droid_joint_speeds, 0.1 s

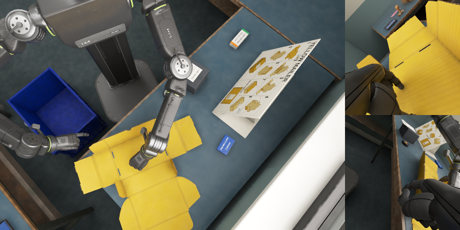R joints 60 77 -83 108 113 -52 -67, 397 -282 62, -3 0 -100, 15 99 0, 0, tips 28 66 79, 24 92 102, 4 34 54, -9 31 50, -19 31 46. L joints 62 6 -76 53 85 -50 -40, 578 -70 15, 0 0 -100, -25 97 0, 32, tips 13 -8 105, 13 -70 106, 5 -37 63, -8 -34 55, -18 -33 50. Torso joints 725. Base. Camera 704 27 1045, -24 11 -96, 41 91 1

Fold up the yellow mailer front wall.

[0.09, -0.27, -0.02, -0.44, 0.10, -0.13, -0.15, 1.00, 0.000, 0.000, 0.000, 0.000, 0.000, 0.000, 0.000, 0.000, 0.000, 0.000, 0.000, 0.000, 0.000, 0.000, 0.000, 0.00, 0.02, -0.01, 0.05, -0.02, 0.00, 0.04, 0.59, 0.000, 0.000, 0.000, 0.000, 0.000, 0.000, 0.000, 0.000, 0.000, 0.000, 0.000, 0.000, 0.000, 0.000, 0.000, -0.003, 0.000, 0.000, 0.00]
